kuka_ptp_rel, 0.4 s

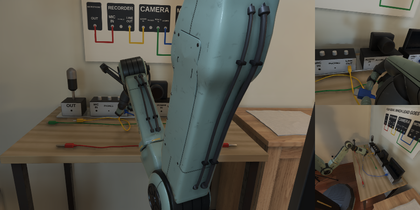R joints 46 6 125 -15 -86 57, 437 -408 881, 47 -9 -88, -15 -99 3, 5, tips 24 38 128, 27 71 131, 8 52 83, -13 48 74. Torso joints 565. Base. Camera 60 289 1163, 32 -90 -30, -94 -34 3

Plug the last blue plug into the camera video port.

PTP_REL {A1 2.01, A2 4.65, A3 -4.97, A4 -13.87, A5 -6.28, A6 14.62}
GRIP(0.0)
SET_index({index_x -0.3, index_y -1.0, index_z -0.8})
SET_middle({middle_x 0.0, middle_y 0.2, middle_z -4.0})
SET_ring({ring_x 0.0, ring_y 1.4, ring_z -4.2})
